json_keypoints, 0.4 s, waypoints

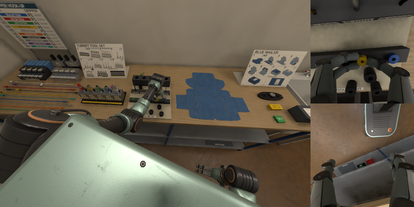R 226 -258 47, 1 0 -100, 1 100 0, 126, tips 0 -75 146, 12 74 147, -12 74 147. L 573 214 33, 0 0 -100, 23 -97 1, 14, tips 0 18 129, 12 -14 130, -12 -12 131. Base. Head 24 57. Camera 116 29 737, 50 23 -84, 41 -91 0
{"right": {"points": [225.3, -258.5, 166.9, 225.9, -331.5, 46.8, 226.7, -185.4, 47.0], "thumb": [0.0, -74.9, 145.6], "index": [11.5, 73.8, 146.7], "middle": [-11.5, 73.8, 146.7]}, "left": {"points": [572.4, 214.7, 152.9, 576.6, 197.6, 33.0, 569.0, 230.6, 32.8], "thumb": [0.0, 17.7, 129.3], "index": [11.5, -14.1, 130.4], "middle": [-11.5, -12.4, 130.6]}, "base": [0.0, 0.0, 0.000], "head": [0.425, 0.989]}

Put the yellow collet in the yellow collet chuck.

{"right": {"points": [225.4, -258.7, 166.9, 226.0, -331.7, 46.8, 226.8, -185.6, 46.9], "index": [11.5, 73.6, 146.8], "middle": [-11.5, 73.6, 146.8]}, "left": {"points": [572.7, 214.0, 165.1, 575.5, 203.8, 45.2, 570.9, 223.3, 45.1], "thumb": [0.0, 15.2, 128.7], "index": [11.5, -11.1, 130.3], "middle": [-11.5, -11.4, 129.6]}, "base": [-0.1, 0.2, 0.000], "head": [0.423, 0.989]}
